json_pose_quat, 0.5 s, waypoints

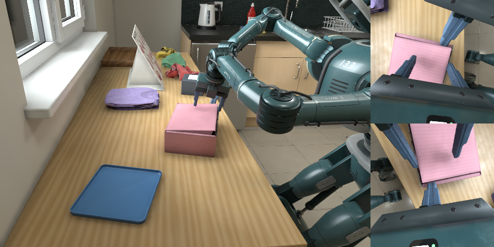R 483 -124 85, 20 41 -89, 98 -5 19, 0. L 504 -58 102, 13 -39 -91, -99 4 -15, 78. Base. Camera 521 907 488, 6 -90 -43, -100 -8 4
{"right": {"position": [0.483, -0.124, 0.085], "rotation": [0.081, -0.691, -0.683, -0.222], "gripper": 0.000}, "left": {"position": [0.504, -0.058, 0.102], "rotation": [0.090, 0.667, -0.714, 0.192], "gripper": 0.078}, "base": [0.000, 0.000, 0.000]}

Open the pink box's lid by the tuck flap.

{"right": {"position": [0.483, -0.125, 0.071], "rotation": [0.079, -0.693, -0.685, -0.211]}, "left": {"position": [0.512, -0.059, 0.122], "rotation": [0.088, 0.668, -0.713, 0.195], "gripper": 0.076}}
